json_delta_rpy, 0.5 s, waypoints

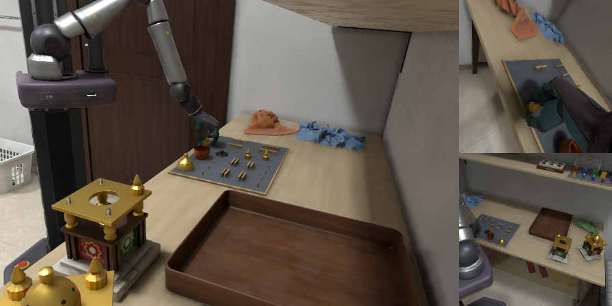R 189 507 25, 0 0 -100, 26 97 0, 23, tips 15 21 124, 15 73 125, 6 44 74, -10 40 66, -22 39 59. Camera 1263 -113 472, -77 52 -37, 53 84 8

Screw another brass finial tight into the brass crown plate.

{"arm": {"position": {"x": 0.2, "y": -0.2, "z": -0.2}, "rotation": {"roll": 0.4, "pitch": 0.0, "yaw": -0.3}, "grip": 0.14, "thumb": {"thumb_x": 0.1, "thumb_y": 6.2, "thumb_z": 0.0}, "index": {"index_x": 0.1, "index_y": -8.1, "index_z": 0.1}, "middle": {"middle_x": 0.1, "middle_y": 0.3, "middle_z": -0.8}, "ring": {"ring_x": -0.1, "ring_y": 0.0, "ring_z": -0.1}, "little": {"little_x": 0.2, "little_y": 0.0, "little_z": -0.1}}}
